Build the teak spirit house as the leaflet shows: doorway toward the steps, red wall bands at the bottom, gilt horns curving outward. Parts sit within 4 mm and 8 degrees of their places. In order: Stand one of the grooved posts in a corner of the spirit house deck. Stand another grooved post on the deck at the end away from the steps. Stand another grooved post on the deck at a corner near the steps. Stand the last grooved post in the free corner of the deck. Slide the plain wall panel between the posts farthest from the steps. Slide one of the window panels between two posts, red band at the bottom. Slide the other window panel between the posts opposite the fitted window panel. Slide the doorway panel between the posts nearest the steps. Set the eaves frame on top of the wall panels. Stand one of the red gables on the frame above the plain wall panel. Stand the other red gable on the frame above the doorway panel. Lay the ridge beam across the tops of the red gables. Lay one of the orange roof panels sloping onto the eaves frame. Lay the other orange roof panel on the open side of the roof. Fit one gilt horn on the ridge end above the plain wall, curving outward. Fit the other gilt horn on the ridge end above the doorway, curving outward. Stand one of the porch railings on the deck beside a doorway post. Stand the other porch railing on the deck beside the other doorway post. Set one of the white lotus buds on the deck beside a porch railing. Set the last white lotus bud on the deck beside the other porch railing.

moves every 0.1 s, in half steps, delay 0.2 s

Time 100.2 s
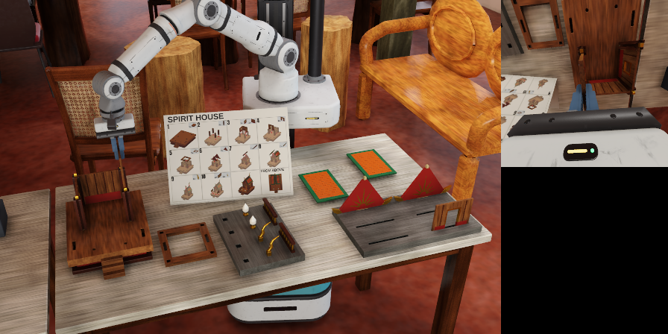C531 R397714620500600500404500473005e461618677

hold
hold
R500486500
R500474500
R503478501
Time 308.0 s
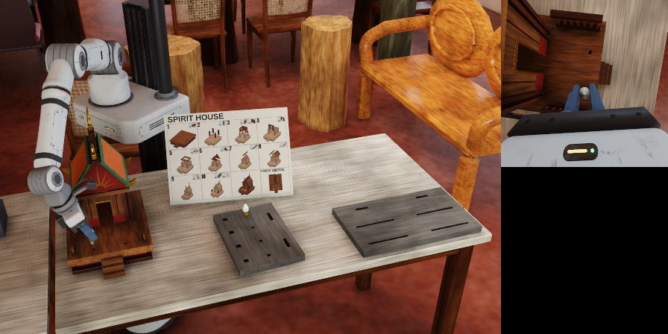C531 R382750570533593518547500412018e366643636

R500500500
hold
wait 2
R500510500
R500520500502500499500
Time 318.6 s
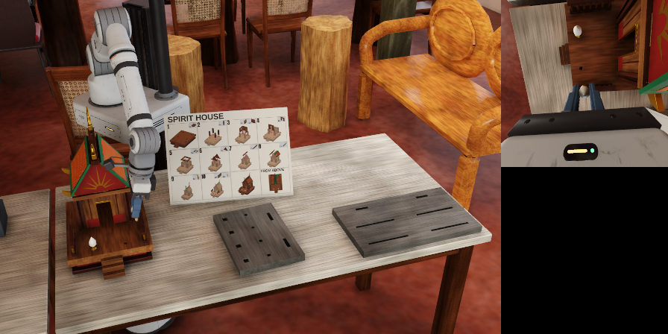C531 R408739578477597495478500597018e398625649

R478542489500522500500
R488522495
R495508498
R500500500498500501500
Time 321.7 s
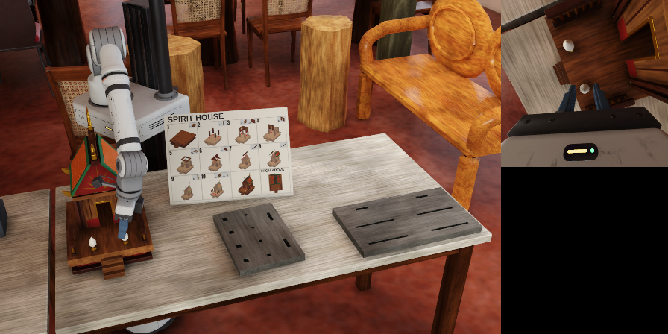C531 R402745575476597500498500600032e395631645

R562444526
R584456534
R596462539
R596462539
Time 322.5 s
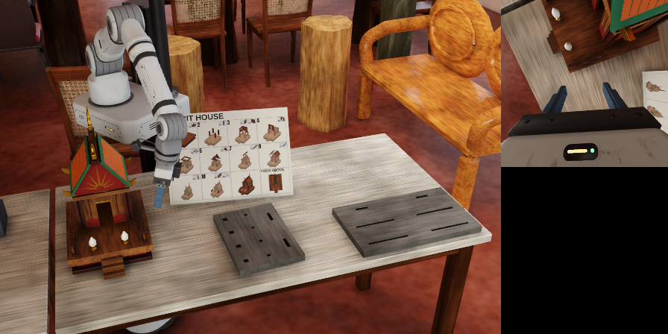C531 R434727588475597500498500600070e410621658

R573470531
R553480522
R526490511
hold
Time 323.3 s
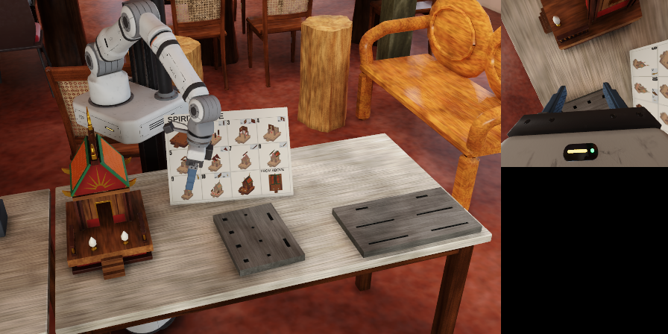C531 R451720594475597500498500600070e418621663

hold
hold
hold
hold
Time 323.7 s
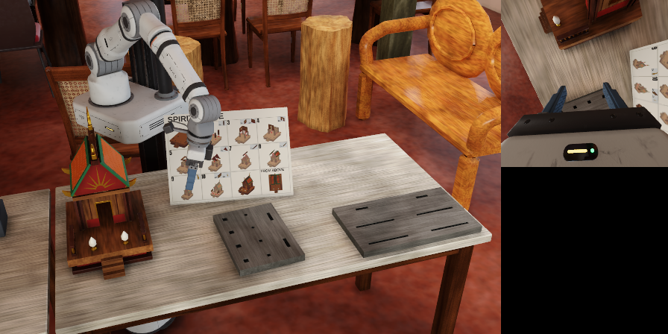C531 R451720594475597500498500600070e418621663

hold
hold
hold
hold
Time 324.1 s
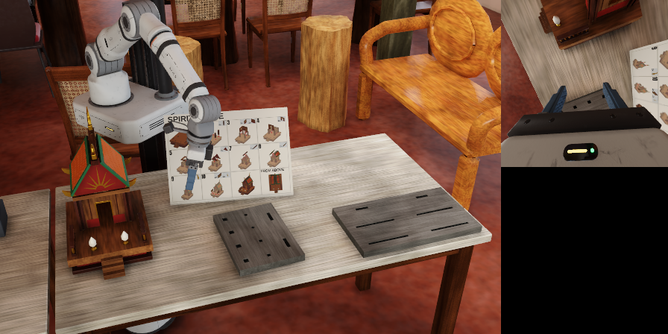C531 R451720594475597500498500600070e418621663

done
